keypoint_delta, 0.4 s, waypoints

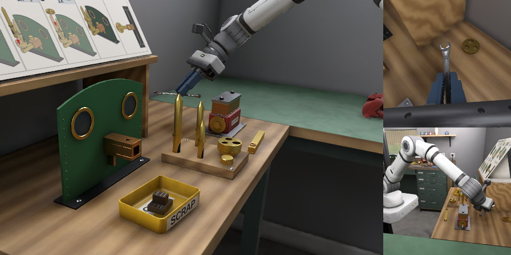R -14 220 935, -63 71 -31, -45 -1 89, 10. Camera 1132, 2 33 94, 100 -6 0

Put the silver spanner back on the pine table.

R469539536552516477549517451
